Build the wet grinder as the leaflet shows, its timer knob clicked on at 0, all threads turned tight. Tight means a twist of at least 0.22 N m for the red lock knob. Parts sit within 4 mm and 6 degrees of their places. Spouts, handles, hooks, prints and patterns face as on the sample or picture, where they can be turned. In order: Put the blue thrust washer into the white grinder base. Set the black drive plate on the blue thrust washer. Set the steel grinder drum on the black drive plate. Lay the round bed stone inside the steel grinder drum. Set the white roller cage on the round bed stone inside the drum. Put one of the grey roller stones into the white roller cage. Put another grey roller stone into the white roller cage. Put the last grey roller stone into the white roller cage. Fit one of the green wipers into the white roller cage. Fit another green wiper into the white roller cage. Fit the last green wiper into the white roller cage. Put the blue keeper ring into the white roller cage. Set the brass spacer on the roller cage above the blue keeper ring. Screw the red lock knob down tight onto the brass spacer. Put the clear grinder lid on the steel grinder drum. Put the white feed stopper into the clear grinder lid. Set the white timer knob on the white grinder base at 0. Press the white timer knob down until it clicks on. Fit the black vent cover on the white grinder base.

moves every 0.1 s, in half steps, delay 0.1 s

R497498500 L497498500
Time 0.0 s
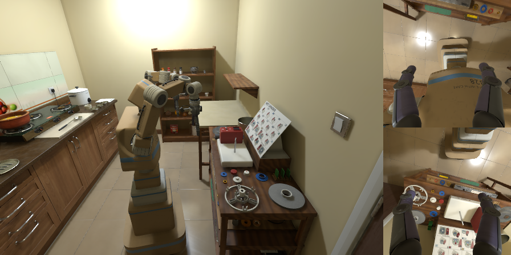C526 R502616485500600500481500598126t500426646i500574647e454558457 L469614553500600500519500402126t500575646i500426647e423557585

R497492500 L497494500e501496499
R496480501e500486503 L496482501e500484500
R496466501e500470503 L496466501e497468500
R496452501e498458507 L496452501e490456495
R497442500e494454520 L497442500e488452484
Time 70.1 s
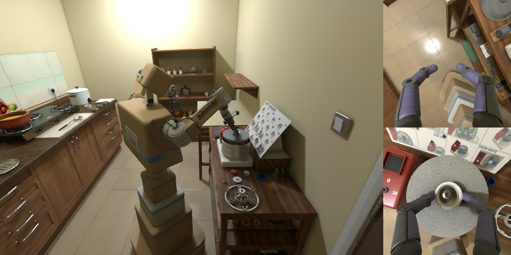C526 R573649531547588511524499403048t500470645i500535646e534569473 L465636611516594530588500453038t500527646i500473646e403556602

hold
R499490496
hold
R502492493
R500492492
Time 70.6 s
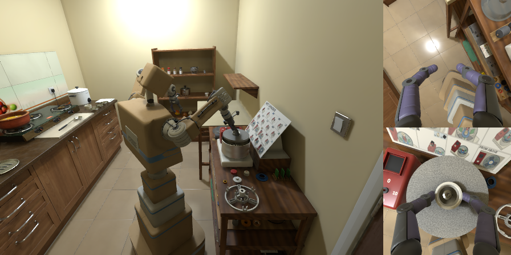C526 R573649531547588511524500403048t500470645i500535646e535569473 L465636611516594530588500453038t500527646i500473646e403557602

hold
hold
hold
hold
hold
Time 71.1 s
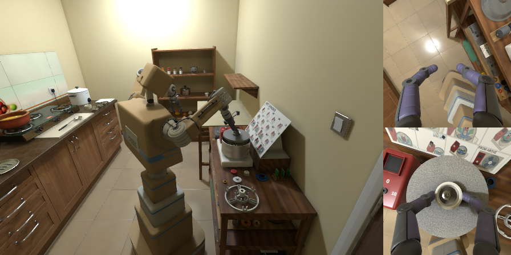C526 R574649530547588511524500403048t500470645i500535646e535568472 L465636611516594530588500453038t500527646i500473646e403557602

hold
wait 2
R497494497
hold
hold
Rt500546475i500435455
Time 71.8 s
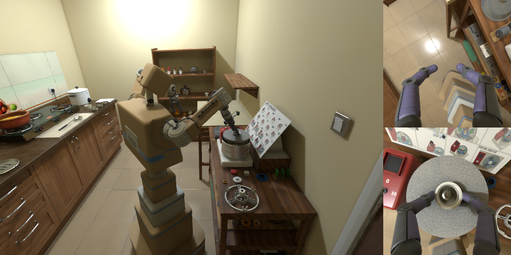C526 R574649530547588511524500403048t500470645i500535646e535569472 L465636611516594530588500453038t500527646i500473646e403557602

R496492496
hold
hold
hold
hold
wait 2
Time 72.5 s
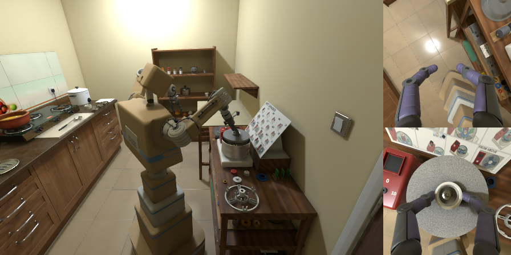C526 R574649530547588511524500403048t500470645i500535646e535569472 L465636611516594530588500453038t500527646i500473646e403557602

hold
R497506497499500501500
R496520498
R496524498
R496518496
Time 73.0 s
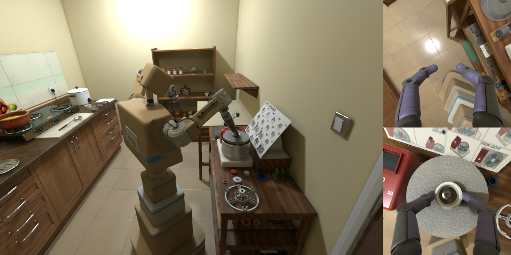C526 R573654531546588510524499403048t500470645i500535646e535571474 L465636611516594530588500453038t500527646i500473646e403557602

R497518494
R497522494
R497534497
R497546497
R499552496e511552512
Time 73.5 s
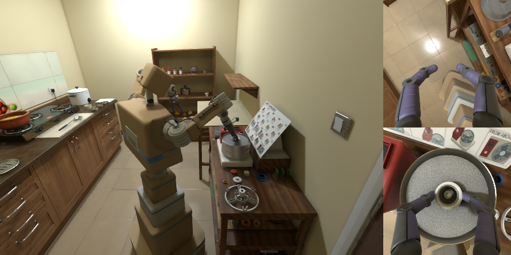C526 R573664530546588510524499403048t500470645i500535646e537577475 L465636611517594530588500453038t500527646i500473646e403557602

R497552497
R497552497
R496550496
R496534496e504536504
R497518497e503528503
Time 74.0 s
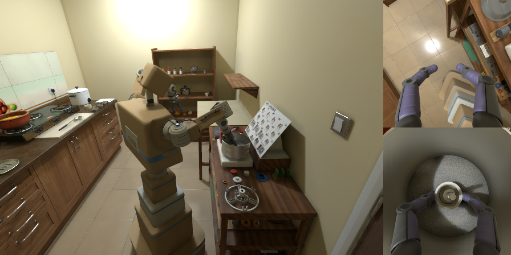C526 R573679530546588510524499403048t500470645i500535646e539589477 L465636611517594530588500453038t500527646i500473646e403556602

R497504497e501516501
hold
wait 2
R499500496t500526491i500459485
R499498496t500499500i500499500
R499496496t500498500i500502500
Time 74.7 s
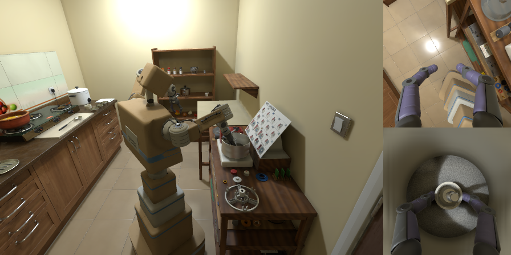C526 R573680530546588511524499403049t500470645i500535646e539591476 L464636611517594530588500453038t500527646i500473646e403557602

Rt500497500i500504500
R499496499t500489500i500509500
Rt500487500i500509500
R499496496t500491500i500504500
Rt500497500
